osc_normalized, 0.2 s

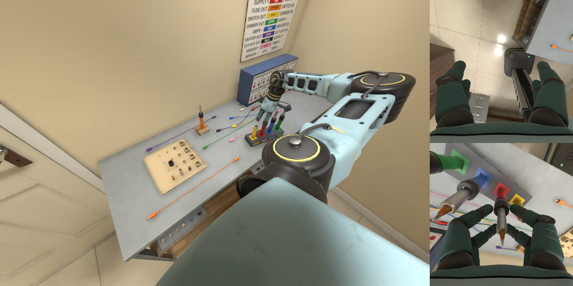R 260 -660 133, 9 2 -100, -11 99 1, 26, tips 19 -21 130, 19 22 131, -19 11 127, -19 -10 127. L 391 268 328, 0 0 -100, 0 -100 0, 112, tips 19 66 131, 19 -66 131, -19 -66 131, -19 66 131. Base. Head -52 50. Camera 100 -62 619, 40 -51 -76, -78 -62 0

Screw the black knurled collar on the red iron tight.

[-0.019, 0.040, 0.000, -0.009, -0.009, 0.592, 0.50, 0.000, 0.000, 0.000, 0.000, 0.007, 0.000, 0.000, 0.033, 0.014, 0.000, -0.039, 0.014, 0.000, 0.000, 0.000, 0.000, 0.000, 0.000, -1.00, 0.000, 0.000, 0.000, 0.000, 0.000, 0.000, 0.000, 0.000, 0.000, 0.000, 0.000, 0.000, 0.000, 0.000, 0.000, 0.000, 0.000]
